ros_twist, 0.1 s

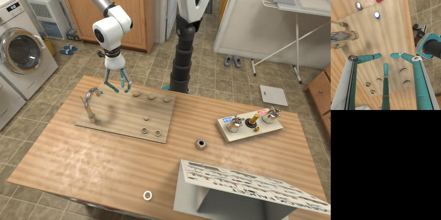R 184 -545 93, 1 1 -100, 6 100 1, 31, tips 0 -22 199, 19 11 200, -19 11 199. Base. Camera 756 -696 698, -47 35 -81, 55 84 5

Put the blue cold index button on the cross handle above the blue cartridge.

twist: {linear: {x: -0.178, y: -0.156, z: -0.037}, angular: {x: -0.01, y: -0.01, z: 0.31}}
gripper: {position: 0.031}
thumb: {thumb_x: 0.000, thumb_y: 0.000, thumb_z: 0.000}
index: {index_x: 0.000, index_y: 0.000, index_z: 0.000}
middle: {middle_x: 0.000, middle_y: 0.000, middle_z: 0.000}
cmd_vel: {linear: {x: 0.000, y: 0.000}, angular: {z: 0.00}}
